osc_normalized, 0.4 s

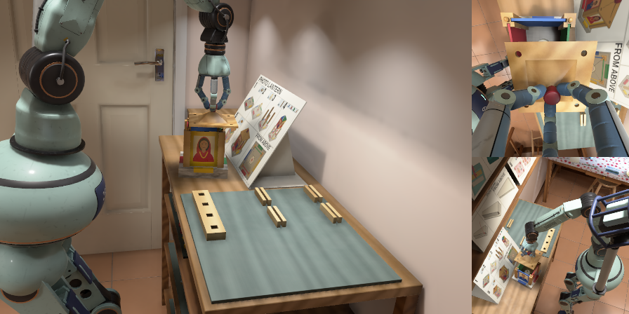R 390 154 224, 0 -1 -100, 77 -64 1, 17, tips 0 -15 145, 17 9 146, -13 7 145. Base. Camera 127 -1054 533, 26 90 -35, 97 -25 6

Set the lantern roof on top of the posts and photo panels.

[-0.077, 0.274, -0.050, 0.008, -0.006, -0.010, 0.97, 0.000, 0.000, 0.000, -0.006, 0.003, -0.007, -0.007, -0.004, 0.002, 0.000, 0.000, 0.000]
